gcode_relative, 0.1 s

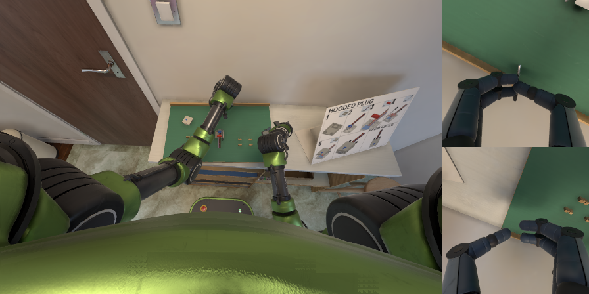R 497 -222 92, 55 0 -84, -42 86 -28, 12, tips 0 -15 129, 12 14 130, -12 14 131. L 627 20 64, 39 -19 -90, -28 91 -31, 0, tips 0 6 128, 12 -5 130, -12 -4 131. Camera 91 3 800, 39 2 -92, 6 -100 0

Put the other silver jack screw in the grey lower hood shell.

T1 G91 G1 X0.0 Y0.0 Z0.0 A0.0 B0.0 C0.0 S13.1
T2 G91 G1 X-2.8 Y0.3 Z1.7 A-1.7 B-1.3 C2.5 S0.0
